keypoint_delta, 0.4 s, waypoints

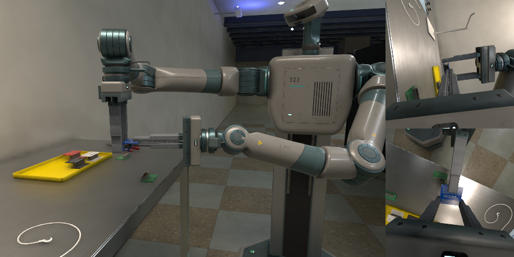R -192 161 691, 0 100 0, 4 0 -100, 59. L -145 151 691, -100 0 -4, 0 -100 0, 1. Camera 274, 0 17 99, 100 0 0

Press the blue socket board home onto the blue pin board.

R500500500501499488500499512 L500497500500505500500496500
